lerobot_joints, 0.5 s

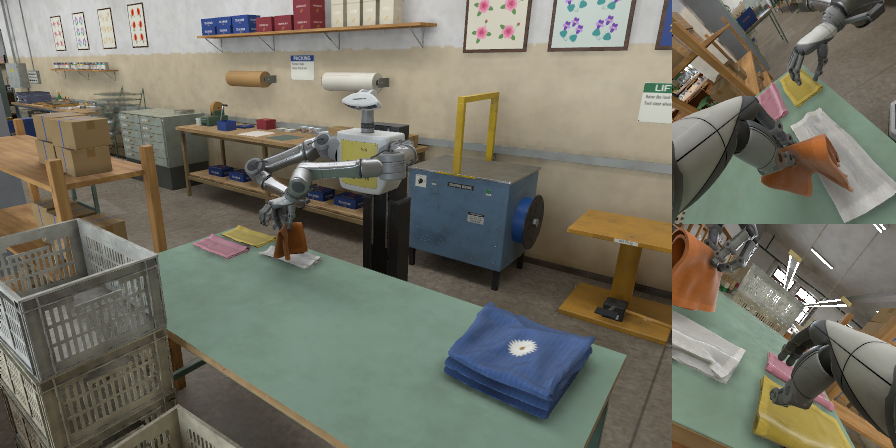R joints 47 60 -89 136 -22 -87 104, 549 -175 890, 53 1 -85, 85 0 53, 46, tips 14 20 134, 25 82 135, 6 81 135, -11 81 131. L joints 85 48 -77 92 116 -53 -36, 667 51 966, -1 0 -100, -2 100 0, 4, tips 16 -35 135, 27 -53 135, 5 -56 137, -11 -52 131. Torso joints 683. Base. Camera 1885 1365 1600, -71 -62 -33, -65 76 -1
{"right_j1.pos": 47.3, "right_j2.pos": 59.7, "right_j3.pos": -89.0, "right_j4.pos": 136.3, "right_j5.pos": -22.0, "right_j6.pos": -87.0, "right_j7.pos": 104.2, "right_grip.pos": 44, "right_thumb_x.pos": 13.5, "right_thumb_y.pos": 19.7, "right_thumb_z.pos": 134.1, "right_index_x.pos": 25.2, "right_index_y.pos": 81.5, "right_index_z.pos": 135.4, "right_middle_x.pos": 6.4, "right_middle_y.pos": 81.5, "right_middle_z.pos": 135.4, "right_ring_x.pos": -11.3, "right_ring_y.pos": 81.4, "right_ring_z.pos": 131.4, "left_j1.pos": 85.5, "left_j2.pos": 48.2, "left_j3.pos": -77.4, "left_j4.pos": 92.3, "left_j5.pos": 115.7, "left_j6.pos": -53.5, "left_j7.pos": -35.5, "left_grip.pos": 4, "left_thumb_x.pos": 15.8, "left_thumb_y.pos": -34.5, "left_thumb_z.pos": 135.2, "left_index_x.pos": 27.3, "left_index_y.pos": -53.0, "left_index_z.pos": 135.4, "left_middle_x.pos": 5.1, "left_middle_y.pos": -55.7, "left_middle_z.pos": 136.5, "left_ring_x.pos": -11.2, "left_ring_y.pos": -52.0, "left_ring_z.pos": 131.4, "t1.pos": 682.9, "forward.pos": 0.0, "left.pos": 0.0, "turn_left.pos": 0.0}

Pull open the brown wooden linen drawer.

{"right_j1.pos": 47.2, "right_j2.pos": 59.7, "right_j3.pos": -89.1, "right_j4.pos": 136.6, "right_j5.pos": -22.2, "right_j6.pos": -87.2, "right_j7.pos": 104.1, "right_grip.pos": 44, "right_thumb_x.pos": 14.0, "right_thumb_y.pos": 19.7, "right_thumb_z.pos": 134.2, "right_index_x.pos": 25.0, "right_index_y.pos": 81.9, "right_index_z.pos": 135.4, "right_middle_x.pos": 6.4, "right_middle_y.pos": 81.8, "right_middle_z.pos": 135.5, "right_ring_x.pos": -11.2, "right_ring_y.pos": 81.3, "right_ring_z.pos": 131.2, "left_j1.pos": 85.6, "left_j2.pos": 48.5, "left_j3.pos": -77.4, "left_j4.pos": 92.9, "left_j5.pos": 115.6, "left_j6.pos": -53.3, "left_j7.pos": -35.3, "left_grip.pos": 0, "left_thumb_x.pos": 20.7, "left_thumb_y.pos": -70.8, "left_thumb_z.pos": 120.0, "left_index_x.pos": 19.3, "left_index_y.pos": -34.6, "left_index_z.pos": 126.8, "left_middle_x.pos": 5.4, "left_middle_y.pos": -43.5, "left_middle_z.pos": 130.1, "left_ring_x.pos": -11.2, "left_ring_y.pos": -51.7, "left_ring_z.pos": 131.7, "t1.pos": 683.1, "forward.pos": -0.4, "left.pos": 0.1, "turn_left.pos": 0.0}
